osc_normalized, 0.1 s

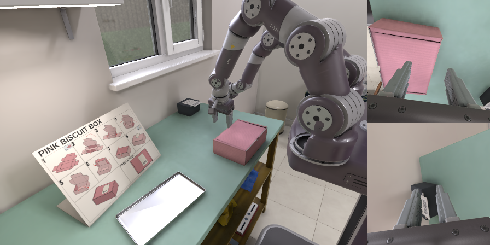R 662 -341 127, 82 -21 -53, -55 -5 -83, 28. L 432 27 173, 7 -26 -96, 100 -2 8, 60. Base. Camera 43 716 600, 59 -66 -47, -77 -63 -8

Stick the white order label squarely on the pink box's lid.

[0.057, 0.091, 0.029, 0.033, -0.140, 0.060, 0.40, 0.000, 0.000, 0.000, 0.000, 0.000, 0.000, -0.28, 0.000, 0.000, 0.000]
